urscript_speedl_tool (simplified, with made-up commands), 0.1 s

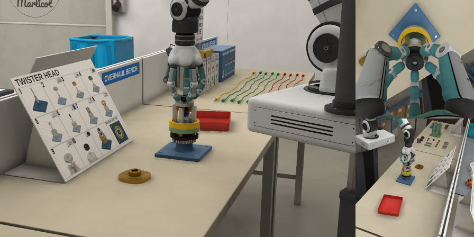R 23 308 1545, 0 100 0, 89 0 -45, 41, tips 0 -28 146, 27 -9 147, 17 23 146, -17 23 147, -27 -9 147. Camera 490, 0 24 97, 100 -1 0

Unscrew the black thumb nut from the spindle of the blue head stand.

speedl(in_tool([0.000, 0.000, 0.000, 0.00, 0.00, 0.00]), a=5)
rq_move(192)
set_thumb([0.000, 0.016, 0.000])
set_index([-0.024, 0.005, 0.000])
set_middle([-0.010, -0.019, 0.006])
set_ring([0.011, -0.021, 0.000])
set_little([0.023, 0.005, 0.000])
